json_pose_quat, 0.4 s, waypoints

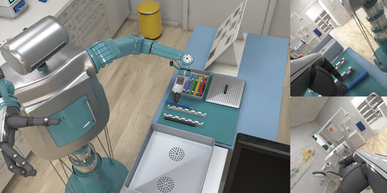R 510 -152 706, 83 55 -10, 54 -84 -11, 96, tips 15 -12 123, 21 106 124, 4 106 125. L 203 524 49, 6 -10 -99, -48 87 -12, 5, tips 15 -32 125, 15 -61 126, 6 -43 75. Base. Camera 947 -158 1233, -55 36 -75, 63 77 -9
{"right": {"position": [0.510, -0.152, 0.706], "rotation": [0.226, -0.722, -0.175, -0.630], "gripper": 0.096, "thumb": [0.015, -0.012, 0.123], "index": [0.021, 0.106, 0.124], "middle": [0.004, 0.106, 0.125]}, "left": {"position": [0.203, 0.524, 0.049], "rotation": [0.015, -0.247, 0.967, -0.058], "gripper": 0.005, "thumb": [0.015, -0.032, 0.125], "index": [0.015, -0.061, 0.126], "middle": [0.006, -0.043, 0.075]}, "base": [0.000, 0.000, 0.000]}

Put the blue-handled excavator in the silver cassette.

{"right": {"position": [0.510, -0.151, 0.706], "rotation": [0.227, -0.722, -0.176, -0.629]}, "left": {"position": [0.213, 0.525, 0.058], "rotation": [0.003, -0.247, 0.969, -0.009]}, "base": [0.000, 0.000, -0.001]}
